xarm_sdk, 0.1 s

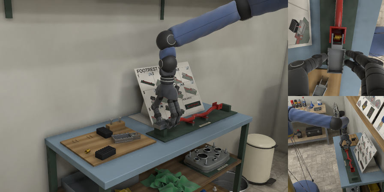R 716 -265 898, -1 1 -100, -95 31 1, 52, tips 0 -38 176, 15 37 178, -15 37 178. Camera 231 864 1370, 45 -85 -28, -88 -48 3
arm.set_servo_cartesian([716.0, -265.2, 897.7, 179.5, 0.2, -108.2])
arm.set_gripper_position(293)
arm.move_thumb(0.0, -37.6, 176.1)
arm.move_index(15.2, 37.5, 177.8)
arm.move_middle(-15.2, 37.3, 177.8)

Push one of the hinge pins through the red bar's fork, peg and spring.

arm.set_servo_cartesian([716.4, -264.9, 898.1, 179.5, 0.2, -108.2])
arm.set_gripper_position(313)
arm.move_thumb(0.0, -40.2, 176.1)
arm.move_index(15.2, 38.7, 177.8)
arm.move_middle(-15.2, 38.6, 177.8)
